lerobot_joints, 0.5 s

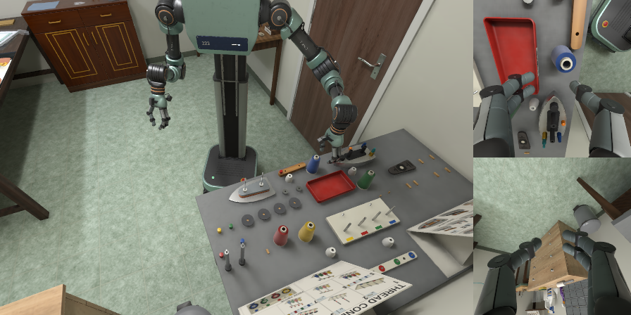R joints -15 8 138 0 -100 -64, 390 -277 189, 39 -11 -91, 36 93 5, 32, tips 0 -25 145, 12 24 147, -12 24 147. L joints 6 49 88 49 -94 25, 436 511 132, -1 0 -100, -89 -45 1, 55, tips 0 37 145, 12 -35 147, -12 -36 147. Torso joints 824. Base. Camera 1189 199 942, -65 -8 -76, -12 99 0
{"right_j1.pos": -15.1, "right_j2.pos": 8.4, "right_j3.pos": 138.0, "right_j4.pos": 0.5, "right_j5.pos": -99.8, "right_j6.pos": -64.0, "right_grip.pos": 26, "right_thumb_x.pos": 0.0, "right_thumb_y.pos": -25.2, "right_thumb_z.pos": 145.1, "right_index_x.pos": 11.5, "right_index_y.pos": 24.0, "right_index_z.pos": 146.6, "right_middle_x.pos": -11.5, "right_middle_y.pos": 24.0, "right_middle_z.pos": 146.6, "left_j1.pos": 5.7, "left_j2.pos": 48.6, "left_j3.pos": 87.5, "left_j4.pos": 48.7, "left_j5.pos": -94.3, "left_j6.pos": 24.7, "left_grip.pos": 44, "left_thumb_x.pos": 0.0, "left_thumb_y.pos": 36.5, "left_thumb_z.pos": 145.2, "left_index_x.pos": 11.5, "left_index_y.pos": -35.3, "left_index_z.pos": 146.5, "left_middle_x.pos": -11.5, "left_middle_y.pos": -35.6, "left_middle_z.pos": 146.5, "t1.pos": 824.0, "forward.pos": 0.0, "left.pos": 0.0, "turn_left.pos": 0.0}

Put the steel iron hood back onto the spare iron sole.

{"right_j1.pos": -15.1, "right_j2.pos": 8.3, "right_j3.pos": 137.9, "right_j4.pos": 0.4, "right_j5.pos": -99.9, "right_j6.pos": -64.1, "right_grip.pos": 26, "right_thumb_x.pos": 0.0, "right_thumb_y.pos": -25.5, "right_thumb_z.pos": 145.2, "right_index_x.pos": 11.5, "right_index_y.pos": 24.4, "right_index_z.pos": 146.7, "right_middle_x.pos": -11.5, "right_middle_y.pos": 24.4, "right_middle_z.pos": 146.7, "left_j1.pos": -4.6, "left_j2.pos": 63.2, "left_j3.pos": 75.8, "left_j4.pos": 64.7, "left_j5.pos": -79.3, "left_j6.pos": 13.3, "left_grip.pos": 44, "left_thumb_x.pos": 0.0, "left_thumb_y.pos": 36.0, "left_thumb_z.pos": 145.3, "left_index_x.pos": 11.5, "left_index_y.pos": -35.3, "left_index_z.pos": 146.6, "left_middle_x.pos": -11.5, "left_middle_y.pos": -36.2, "left_middle_z.pos": 146.6, "t1.pos": 824.0, "forward.pos": 0.0, "left.pos": 0.0, "turn_left.pos": 0.0}
